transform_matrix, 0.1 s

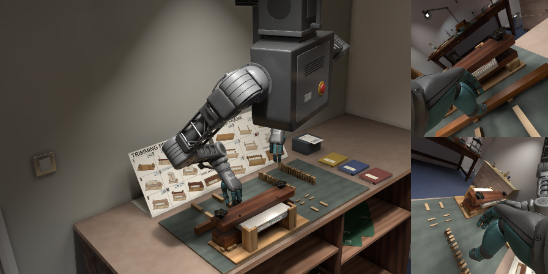R 198 -302 181, 0 0 -100, -28 96 0, 58, tips 15 10 124, 24 83 125, 7 83 125, -10 40 66. L 247 29 93, 0 1 -100, 96 -27 0, 25, tips 15 -27 124, 24 -67 125, 6 -67 126, -10 -40 66. Base. Camera -661 1316 1059, 57 -72 -39, -80 -60 -6
right matrix: -0.960 -0.279 -0.001 0.198 -0.279 0.960 0.004 -0.302 0.000 0.004 -1.000 0.181; gripper: 0.058; thumb: 0.015 0.010 0.124; index: 0.024 0.083 0.125; middle: 0.007 0.083 0.125; ring: -0.010 0.040 0.066
left matrix: 0.269 0.963 -0.001 0.247 0.963 -0.269 0.007 0.029 0.006 -0.003 -1.000 0.093; gripper: 0.025; thumb: 0.015 -0.027 0.124; index: 0.024 -0.067 0.125; middle: 0.006 -0.067 0.126; ring: -0.010 -0.040 0.066
base: 0.000 0.000 0.000

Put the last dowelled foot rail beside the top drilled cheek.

right matrix: -0.961 -0.278 0.001 0.199 -0.278 0.961 0.001 -0.302 -0.001 0.000 -1.000 0.176; index: 0.024 0.084 0.125
left index: 0.024 -0.067 0.126; ring: -0.010 -0.040 0.065
